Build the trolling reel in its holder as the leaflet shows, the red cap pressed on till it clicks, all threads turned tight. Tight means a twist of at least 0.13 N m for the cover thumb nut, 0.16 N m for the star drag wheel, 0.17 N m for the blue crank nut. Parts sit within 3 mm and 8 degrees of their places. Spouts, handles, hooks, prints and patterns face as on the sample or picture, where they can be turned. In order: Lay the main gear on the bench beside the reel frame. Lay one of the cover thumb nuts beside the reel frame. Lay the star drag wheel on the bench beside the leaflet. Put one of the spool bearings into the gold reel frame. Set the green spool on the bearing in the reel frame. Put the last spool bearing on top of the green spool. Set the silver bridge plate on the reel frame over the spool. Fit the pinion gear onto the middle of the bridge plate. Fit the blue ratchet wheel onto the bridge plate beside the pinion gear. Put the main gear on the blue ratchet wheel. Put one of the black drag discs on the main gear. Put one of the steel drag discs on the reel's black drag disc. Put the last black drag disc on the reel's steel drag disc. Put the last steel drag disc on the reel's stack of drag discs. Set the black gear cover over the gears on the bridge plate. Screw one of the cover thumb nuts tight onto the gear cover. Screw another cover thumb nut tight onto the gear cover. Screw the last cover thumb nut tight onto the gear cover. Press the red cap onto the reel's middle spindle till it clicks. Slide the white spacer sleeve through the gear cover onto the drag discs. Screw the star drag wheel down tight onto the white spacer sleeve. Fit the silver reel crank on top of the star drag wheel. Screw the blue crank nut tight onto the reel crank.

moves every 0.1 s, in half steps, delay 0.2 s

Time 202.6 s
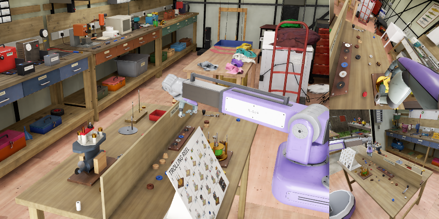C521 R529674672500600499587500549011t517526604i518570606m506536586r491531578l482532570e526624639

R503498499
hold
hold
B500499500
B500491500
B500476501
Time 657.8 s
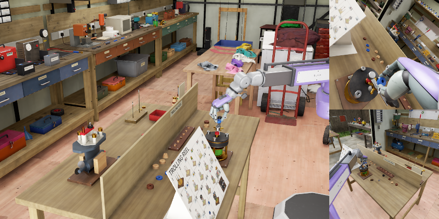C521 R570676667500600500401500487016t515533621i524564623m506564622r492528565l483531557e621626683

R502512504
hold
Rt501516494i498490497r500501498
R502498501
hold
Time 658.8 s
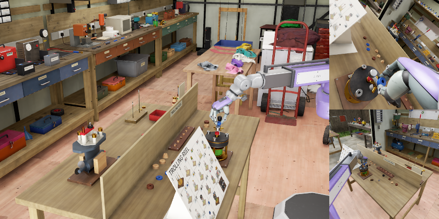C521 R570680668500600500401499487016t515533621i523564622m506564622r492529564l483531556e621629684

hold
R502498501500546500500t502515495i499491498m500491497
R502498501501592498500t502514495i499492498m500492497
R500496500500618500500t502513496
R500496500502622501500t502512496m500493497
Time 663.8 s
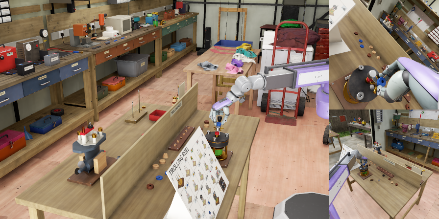C521 R570680667500600501400500497019t515531621i524565623m506566623r491531578l482532569e621629679

R502498501498586499500t501514495i499494498m500493497r500499496l501499496
R500498500500614500500r500499496l501499496
R500498500502620501500r500499496
R500498500502622501500r500499496l501500497
R499496502502616501500t502513496r500499496l501500497
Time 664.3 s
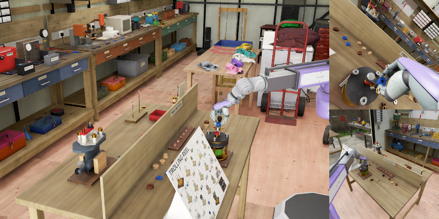C521 R570680667500600499406500534016t515533621i524564622m506564622r492530573l483530563e620630672

R501496503502578501500
R501496503503534499500m500493498r500499496l500501498
R502496504501508498500
Ri499494499r500500496l500501499
hold
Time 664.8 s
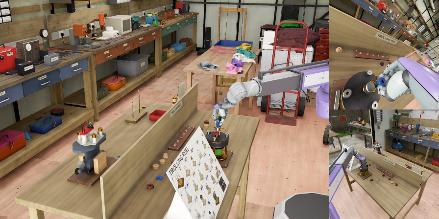C521 R570680667499600501455499589016t514533621i524564622m506564622r492528568l484530558e609630656

Rt501507498i499497500m500497499r500500499
R501498503500502500500t499500500i500500499m500501500r500500501
R501498503500480500500i500501500
R501498503500436500500t500499500m500501500
R503498502500398500500i500501500m500501500
R505498503500382500500t500499500i500502500m500501500
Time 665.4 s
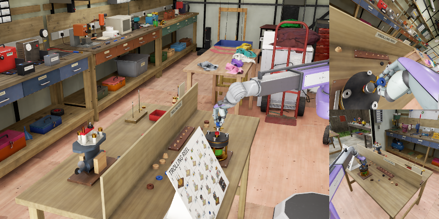C521 R569680667500600500452500588019t514531622i524565622m506565623r492528567l483531557e609630657

R502498504499378502500t500501500i499499500m500497500r499503511l499502513
R502498504497380501500i499502501m500499500
R501496503498404503500t501507498i499499500m500497499r500502507l499501510
R501496503498442503500t501512496i499497499m500495498r500500497l501500500
R502496501499500502500t501515494i499494498m500493497r500499496l501499496
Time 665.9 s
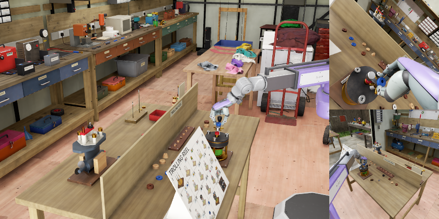C521 R570680668501600501401501513020t515530622i524566623m506565623r491530576l483532567e621630677

R502498501498562499500t501515495r500499496l502499496
R501498498498604499500i500495499r500499496l501499496
R500496500499620502500r500499496l501500496
R500496500502622501500r500499496l501500496
R499496502502624501500r500499496l501500496
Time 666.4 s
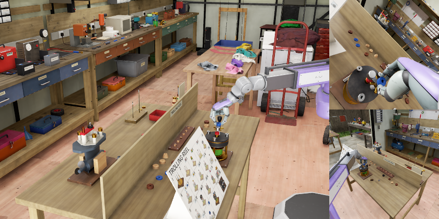C521 R570681667501600500403501524017t515532621i523565622m506564622r492530574l483531564e621630675

R499496502502598501500t501507498i499498500m500496499r500500499l500500499
R499496502503556499500t500501500i500501500m500501500r500501502l500500502
R501496503501496498500t501500500
R501498503501438498500t501500500i500501500m500501500l500500502
R502498504500398500500t501500499i500502500m500501500l500500501
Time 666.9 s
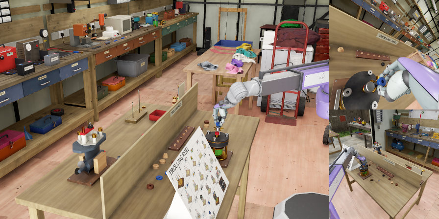C521 R570680667499600500454500589019t515531622i523565623m507565623r492529570l483531560e609630657

R503498502500384500500t500500499i500502500m500502500
R502498504499382502500t499500500i500499500m500497500r500502506l499502509
R502498504499380502500t499499500m500496500
R502496504498402503500
R501496503498442503500t500499500i500498500m500501500
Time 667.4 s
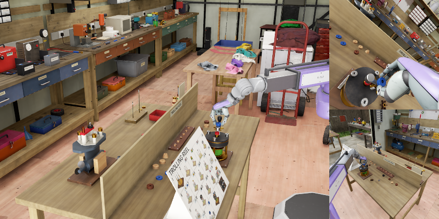C521 R570680667501600501406501533022t515530621i524567622m507566623r492530574l483531564e620630672

R502496501497502501500t501504499i500501500m500499499r500499499
R503498499498562499500t501510497i499498499m499496498r500499496l500499498
R503498499500604500500t502515496i499495499m499492498l501499496
R501498498500620500500m499492498r500499496l502499496
R500496500502622501500r500499496l502500496
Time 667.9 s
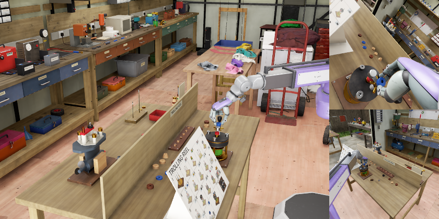C521 R570680668500600500400500506019t515531621i524566623m506564622r492531578l482532570e621630679

R499498502502622501500t502512496i499494499m500492497r500499496l502500496
R499498502502600501500t501506498i500497499m500496498r500500499l500500499
R499498502502558501500t500501500i500501500m500501500r500501502l499500502
R501498503501498498500t500500499
R501498503501438498500t501500500i500502500m500501500
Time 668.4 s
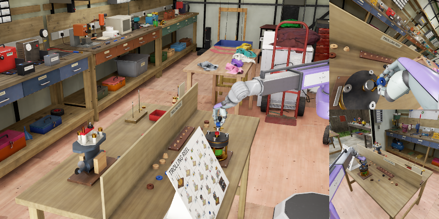C521 R570680667499600500443500582016t515532621i523565623m506563623r492530573l484531564e610630658

R502498504500398500500t501500500i500502500m500501500l500500501
R503498502500382500500t500499500i500502500m500502500
R503498502499380502500t500499500i500499500m501500500r499500503l500501505
R501496503499378502500m501500500
R500496504498402503500
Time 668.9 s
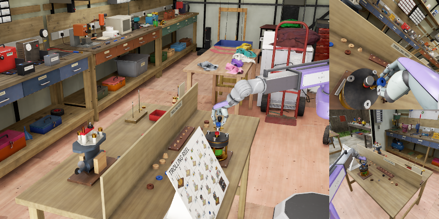C521 R570681667501600500414500552022t515530622i523568622m506565623r492531575l482531566e618630667

R501496503498442503500i500501501
R502498501497502501500t501505499i500501500m500497499r500500498l500501500
R503498499498562499500t501511497i500497499m499494498r500499496l501500497
R502498501500604500500t502515495i499494498m499491497l502499496
R500496500502620501500t502513496r500499496l502499496
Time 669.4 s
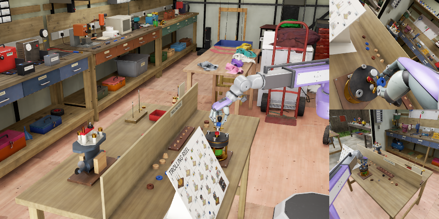C521 R570680668500600500400500492022t515530621i523567623m507566623r491531579l482532570e621630682

R500496500502622501500i499495499r500499496l502499496
R500496500502624501500r500499496l501499496
R499496502502598501500r500499496l501499496
R499496502502554501500r500499496l501499496
R501496503r500499496
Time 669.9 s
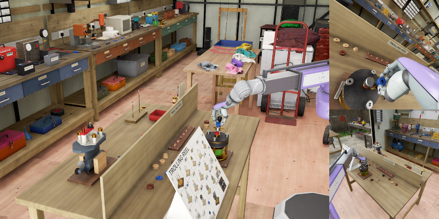C521 R570681667500600499435500576017t514533621i523566622m506563622r491530574l484531564e613630661

Rr500499496l500500498
Rr500499496
R501496503501502498500t502509497i500497499m500496498
R501496503500504500500t501503499i500499500m500499500r500501500
R501496503500496500500t500499500i500501500m500501500r500501502
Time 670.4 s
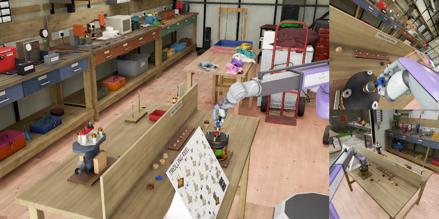C521 R570681667499600500455499589017t514532621i523565622m506563622r492528569l484530559e608630656

R501496503500458500500
R502498501500414500500i500501500m500501500r500500501
R503498502500386500500t500500499i500502500m500501500
R505498503499380502500t500500501m501501500r500502508l499503512
R502498504497380501500t500499500i500499500
